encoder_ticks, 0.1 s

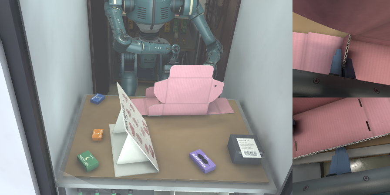R joints 66 -5 -105 93 29 -90 109, 405 103 874, 61 -2 -79, -3 -100 0, 0. L joints 27 31 -31 88 31 -75 23, 548 252 833, 41 -4 -91, -6 -100 2, 2. Torso joints 455. Base. Camera 1785 -224 1769, -82 10 -57, 10 99 4
2804,1988,849,3101,2383,1018,3285,0,2358,2395,1697,3051,2398,1192,2308,2,455,0,0,2048

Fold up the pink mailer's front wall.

2820,2006,916,3031,2484,1079,3176,1,2358,2388,1686,3020,2402,1199,2292,0,454,0,0,2048
